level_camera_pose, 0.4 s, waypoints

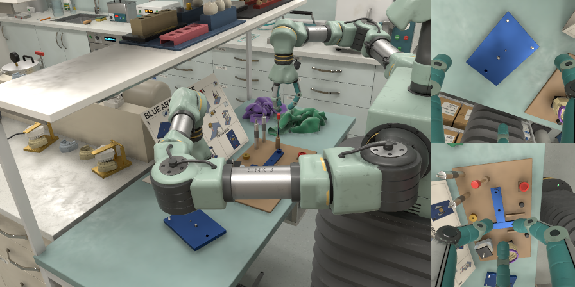R 195 546 1235, 0 100 -1, 36 -1 -93, 32, tips 0 -24 147, 21 12 146, -21 12 147. L -88 616 887, 0 100 0, -37 0 93, 142, tips 0 82 147, 71 -41 147, -71 -41 147. Base. Camera 763, -3 48 88, 100 6 0
R549637559500600499536499407032t500500500i500500500m500500500 L478654472500600500463500593142t500500500i500500500m500500500 B500500500

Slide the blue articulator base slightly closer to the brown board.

R549636558500600499536499407032t500500499m499500500 L478654471 B537572490
